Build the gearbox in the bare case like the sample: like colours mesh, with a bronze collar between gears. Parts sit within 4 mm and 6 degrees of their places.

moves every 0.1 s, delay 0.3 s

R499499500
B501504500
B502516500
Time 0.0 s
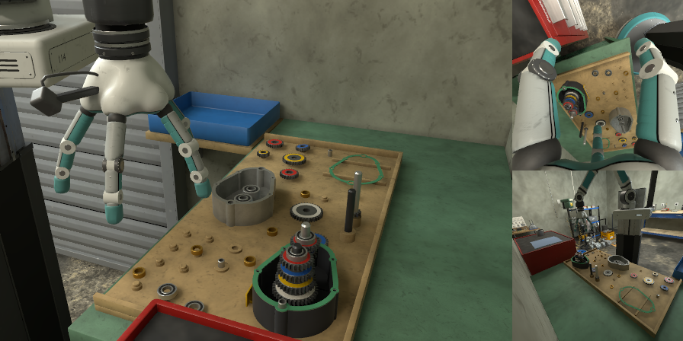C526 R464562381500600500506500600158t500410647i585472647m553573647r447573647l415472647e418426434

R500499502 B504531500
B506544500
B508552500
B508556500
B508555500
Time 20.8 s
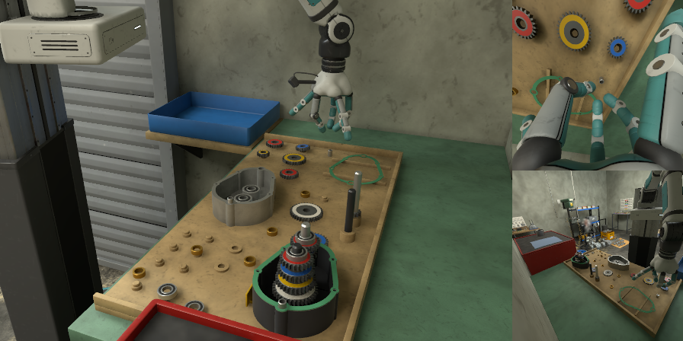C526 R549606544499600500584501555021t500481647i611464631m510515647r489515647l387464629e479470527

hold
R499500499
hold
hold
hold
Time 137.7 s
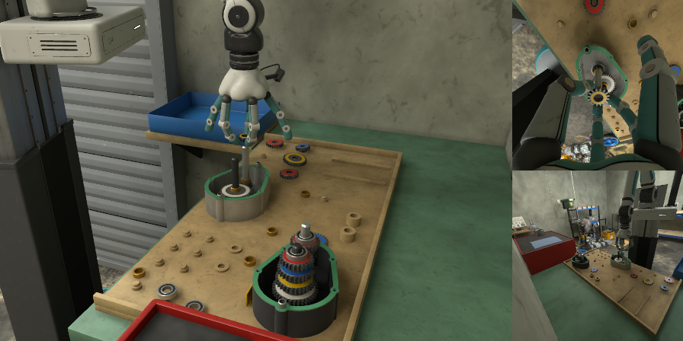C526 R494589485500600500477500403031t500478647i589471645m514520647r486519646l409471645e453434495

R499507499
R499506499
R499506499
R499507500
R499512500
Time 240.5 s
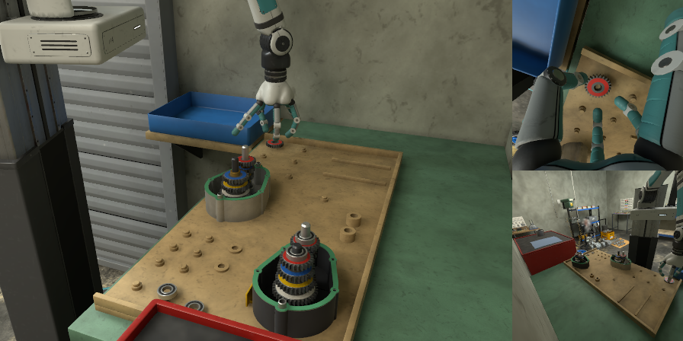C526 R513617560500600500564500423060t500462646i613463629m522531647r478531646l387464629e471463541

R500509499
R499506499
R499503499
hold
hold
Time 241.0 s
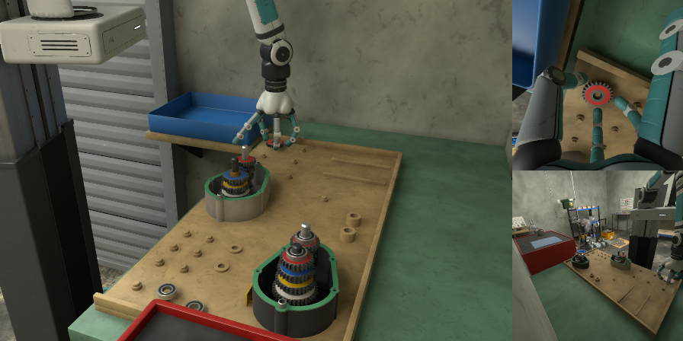C526 R513623560500600500564500423060t500462646i613463629m522531647r478531646l387464629e473468542

Rt500501500m499498500r500499500
Rt500505500m497496500r502497500
Rm497496500
Rt500505500m497496500r503497500
Rt500505500m497496500r503497500
Rt500505500m497496500r502497500
Rt500499500m500499500r502497501
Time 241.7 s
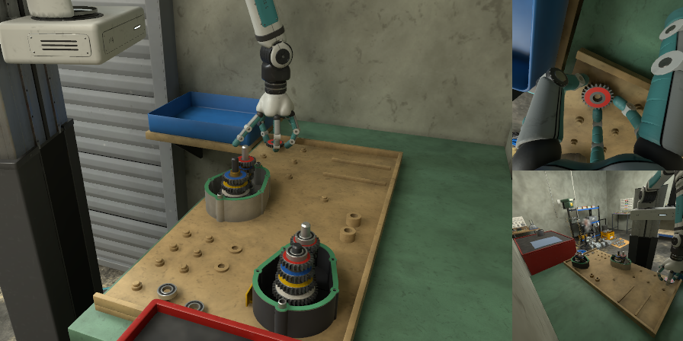C526 R513623560500600500564500423052t500467646i613463629m520527647r479528646l387464629e473468542

Rt500503499m498497499r501499500
Rt500506497i496501503m496495497r503497498l503501503
Rt500510496i494502505m495493497r504495497l506502505
Ri494502505
Ri494502505l506502505
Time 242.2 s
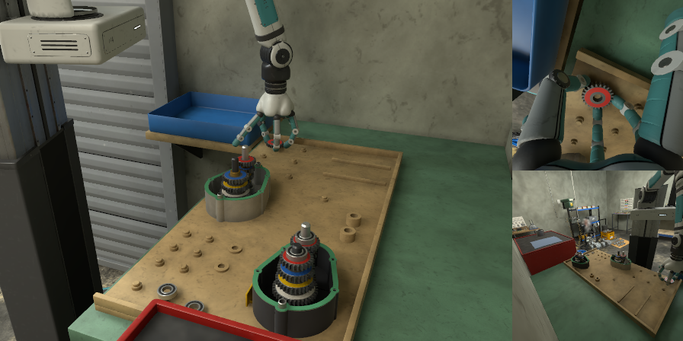C526 R513623560500600500564500423048t500468647i612464630m519526647r481526647l388464630e473468542

Ri494502505r504495498l506502505
Rt500508497i494502505m495493497l506502505
Ri494502504l506502504
R499498499i494502504l506502504
R499492499i494502504l506502503
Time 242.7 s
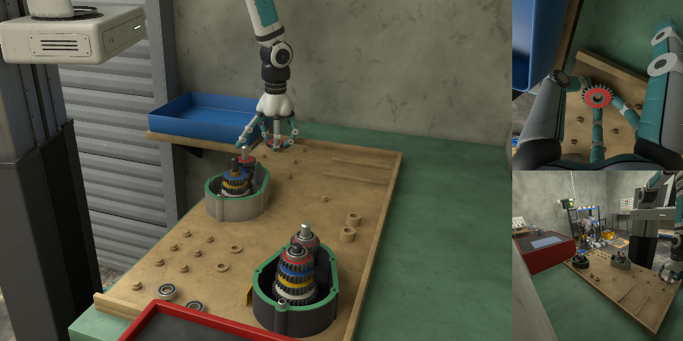C526 R513623560500600500564500423047t500469646i603466637m519525647r481526646l397467637e473468542

R498484497i493502504l506502504
R496478488
R492475476l505502503
R489475465i497501502l502500501
R487477459i497501502
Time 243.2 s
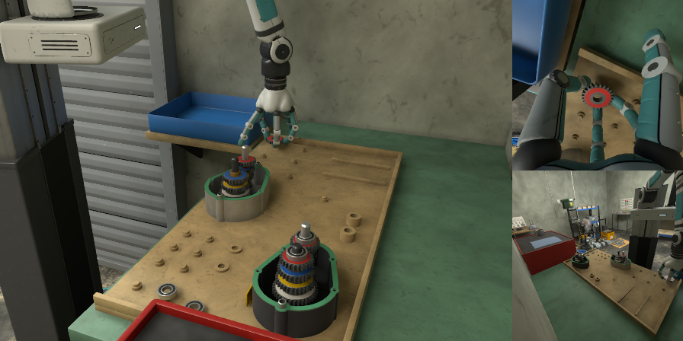C526 R513618558500600500564500423047t500469646i594469643m519525647r481526646l405469643e472463540

R487478456i497501501l501500500
R487478456i499500500
R486479456
R486479456i499500500m494494497l502501501
R486479456
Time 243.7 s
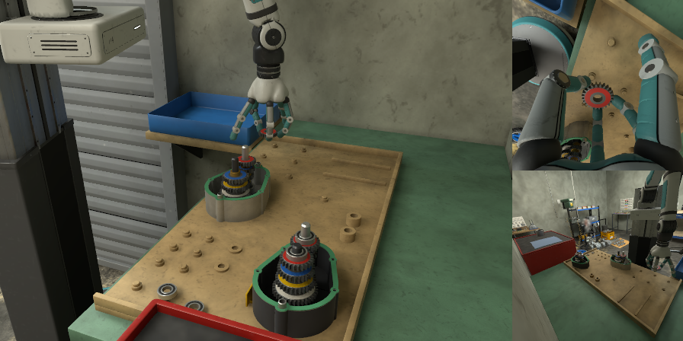C526 R507605536500600500564500423047t500469646i590471645m519525647r481526646l409470644e467449525

R486478455
R486478455
R487479456
R486481456
R486483454
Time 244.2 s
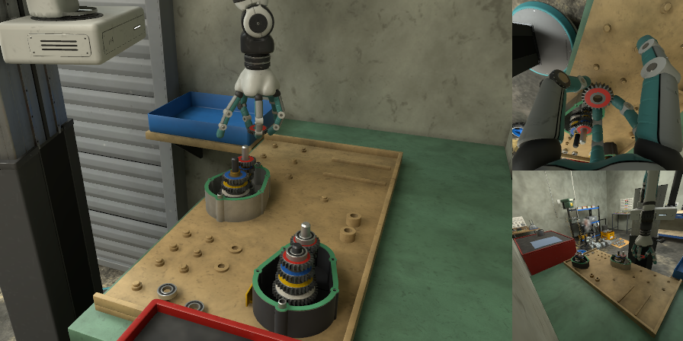C526 R500594512501600501564500423047t500469646i589471645m518526647r481526646l410471645e459438510

R486487453
R485492453
R486498456
R488503461
R492508474m496493497r505495497
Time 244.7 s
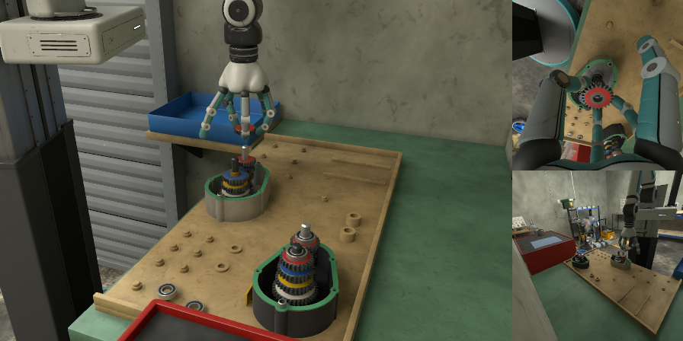C526 R493587487501600501564500423047t500469646i589471645m518526647r481526646l410471645e450432496

R496511487498500500500
R498509495
R499505499
R499501500500500500500
R499500500
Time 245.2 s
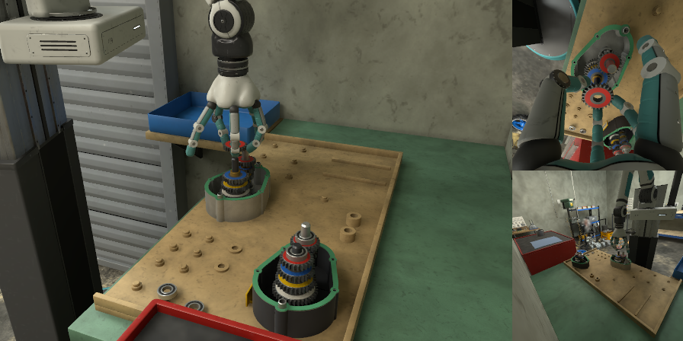C526 R489591475500600499564499423046t500469646i589471645m519525647r482526646l410471645e451435489

hold
hold
hold
R499501501500503499500
R498504501500505498500
R498506501
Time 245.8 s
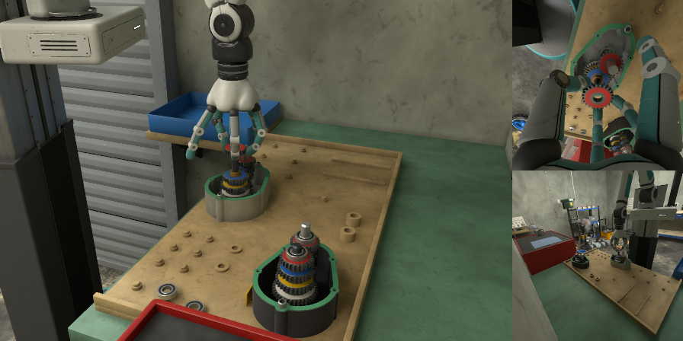C526 R489592475500600499564499423046t500469646i589471645m519525647r482526646l410471645e452435489

R499507500m494494497
R500507499
R499506499
R498506500
R498507500
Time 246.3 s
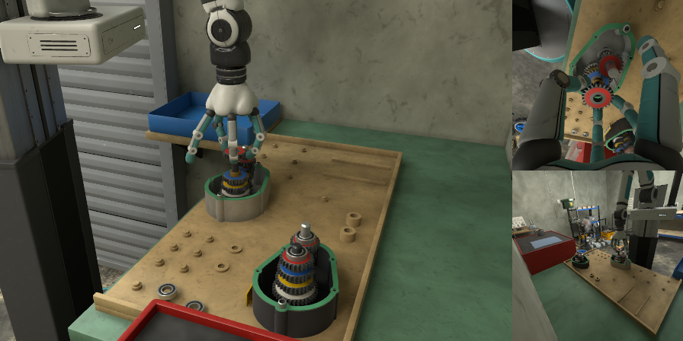C526 R489595475502600499560498420046t500469646i589471645m519525647r482526646l410471645e454437488

R499507500
R499507500
R499507500
R500505500
R500504500
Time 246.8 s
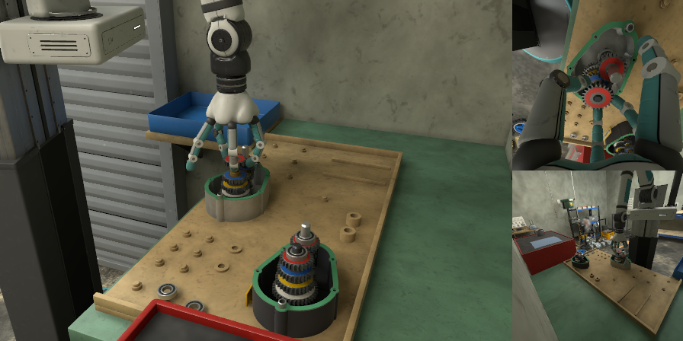C526 R489599475502600499560498420046t500469646i589471645m519525647r482526646l410471645e457440487

R499504500t500506499m496495498r504497499
Rt500502499m499498499r501499499
R499500499t500500499m500501500r500501500
Rt500499499m500501500
Rm500501500r499501500
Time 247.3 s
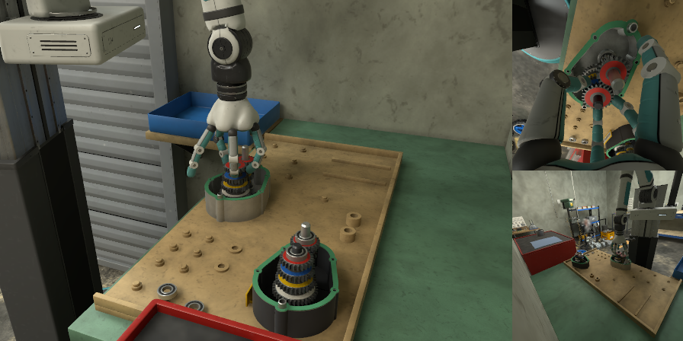C526 R489602475502600499560498420047t500469647i589471645m519525647r481526646l410471645e459443486

Rt500499500m501501500
Rt500498500m502502500r498502500
hold
Rt500498500i509497495m501502500r499501500l491497495
Ri516495491l487496492
Rt500499500i516495491l485495491
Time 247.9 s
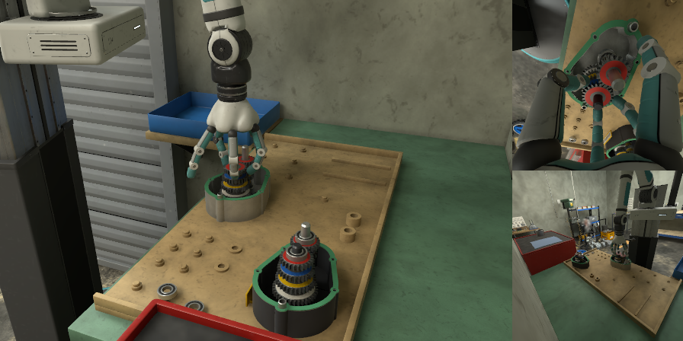C526 R489602475502600499560498420053t500466646i589471645m521528647r479529646l410471645e459443486

Ri512496491l487496491
Ri510497492l489496491
Rl494498495
Ri506499495
R499498500l496499496
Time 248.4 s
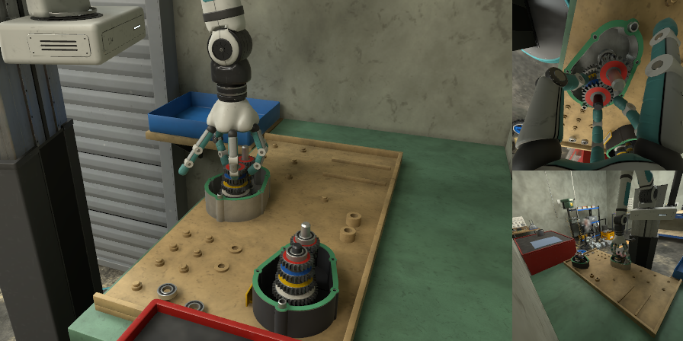C526 R489602475502600499560498420055t500465646i607465634m521529647r479529646l392465634e459443486

R499491500i501500499
R498482499t500501500m498498499
R497473493t500504500m496495499r502497500
R494469484m497495500
R489476471t500504500m497496500
